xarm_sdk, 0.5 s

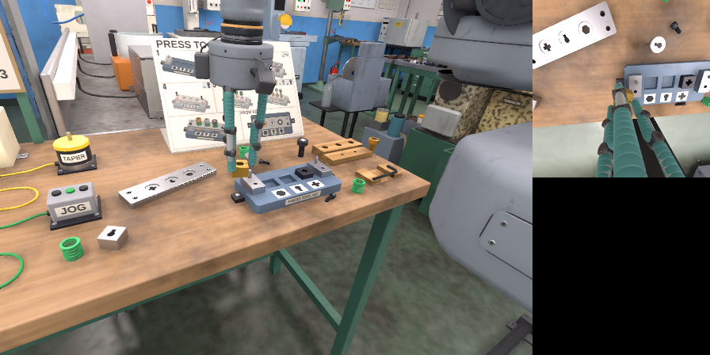R 485 199 98, 1 1 -100, 65 -76 0, 38. Camera 49 396 335, 74 -45 -50, -48 -87 7
arm.set_servo_cartesian([484.8, 198.6, 98.0, 179.9, -0.7, 40.4])
arm.set_gripper_position(250)

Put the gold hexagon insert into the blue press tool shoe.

arm.set_servo_cartesian([488.6, 126.1, 76.3, 179.9, 0.0, 60.2])
arm.set_gripper_position(185)
